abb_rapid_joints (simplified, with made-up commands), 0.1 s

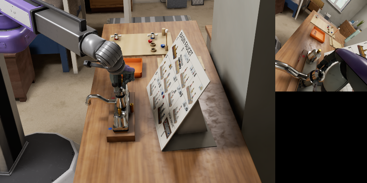R joints 41 87 259 33 -105 -116, 617 -368 131, 0 0 -100, 18 98 0, 31, tips 15 24 122, 24 70 123, 7 70 122, -8 31 78, -18 32 70. Torso joints 708. Camera 832 -1480 824, -11 84 -53, 99 11 -4
MoveAbsJ [40.5,87.2,259.4,32.6,-105.5,-116.4], v10, fine, tool0;
g_MoveTo 31.0;
Set_thumb [14.7,24.3,121.7];
Set_index [23.7,70.4,122.7];
Set_middle [6.6,70.2,122.4];
Set_ring [-8.4,31.2,78.3];
Set_little [-18.3,32.2,70.3];
Set_torso [707.6];

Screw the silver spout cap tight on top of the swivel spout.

MoveAbsJ [40.5,87.2,259.6,32.6,-105.5,-116.5], v10, fine, tool0;
g_MoveTo 27.3;
Set_thumb [14.7,26.1,121.6];
Set_index [23.7,66.8,122.7];
Set_middle [6.6,70.9,122.5];
Set_ring [-8.4,31.1,78.0];
Set_little [-18.0,32.2,70.6];
